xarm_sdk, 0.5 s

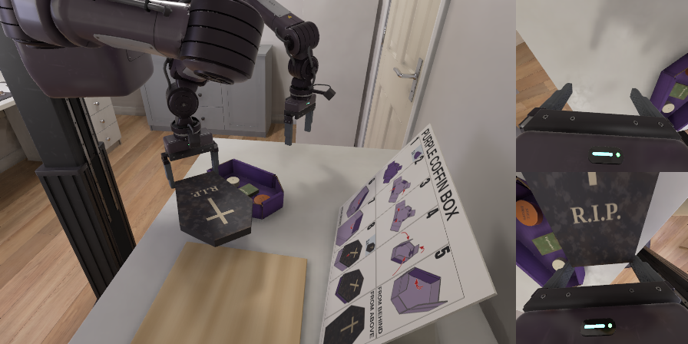R 235 -83 889, 0 0 -100, -90 -44 0, 107. L 537 120 906, -1 0 -100, -62 -78 0, 110. Base. Camera 388 -748 1320, 2 84 -54, 100 -3 -2
right.set_servo_cartesian([234.9, -82.5, 889.4, -179.8, 0.2, -63.8])
right.set_gripper_position(827)
left.set_servo_cartesian([537.3, 120.0, 905.5, 179.8, 0.4, -38.5])
left.set_gripper_position(850)
base.move(0.0, 0.0, 0.0)

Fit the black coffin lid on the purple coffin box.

right.set_servo_cartesian([204.0, -21.7, 891.1, -180.2, 0.1, -51.5])
right.set_gripper_position(761)
left.set_servo_cartesian([537.2, 121.1, 905.6, 179.8, 0.3, -38.4])
